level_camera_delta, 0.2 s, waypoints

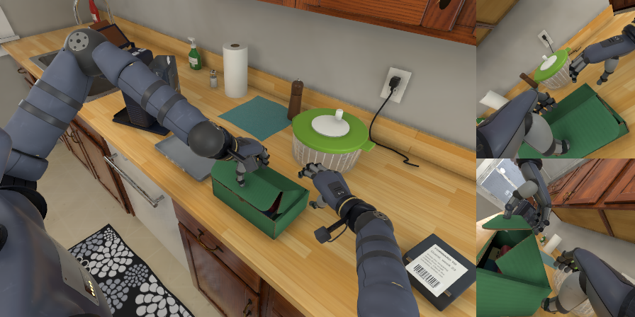R 182 579 534, -23 76 61, -29 -65 70, 66, tips 15 6 125, 21 87 125, 4 87 125, -12 88 122, -28 89 109. L 31 528 546, 9 99 10, -68 14 -72, 66, tips 15 -6 124, 21 -87 125, 4 -87 125, -13 -87 122, -27 -89 109. Base. Camera 685, -1 66 75, 100 1 0

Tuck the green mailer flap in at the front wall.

R513514516482500497500t500500500i500500500m500499500r500500500l500500500 L500501501500500500497t500497500i500500500m500500500r500500500l500499500 B500500500
